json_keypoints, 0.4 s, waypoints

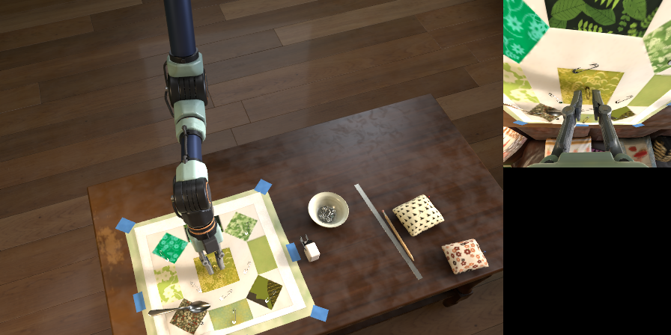R 331 340 27, 16 32 -94, -89 45 0, 17. Base. Camera 639 681 1144, -45 -33 -83, -59 80 0
{"arm": {"points": [312.1, 302.3, 139.7, 347.7, 331.8, 27.4, 314.3, 348.7, 27.5]}, "base": [0.0, 0.0, 0.000]}

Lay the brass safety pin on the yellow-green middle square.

{"arm": {"points": [301.1, 281.3, 194.3, 354.6, 301.9, 81.9, 285.5, 336.7, 82.1]}}
